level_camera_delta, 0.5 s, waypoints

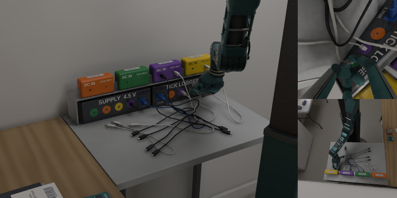R 207 703 1557, -40 72 57, -42 -69 59, 20, tips 0 30 107, 12 7 152, -11 6 152. Base. Camera 1563, 0 43 90, 100 0 0

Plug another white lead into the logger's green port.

R493499513500500500496i480488487m519488487
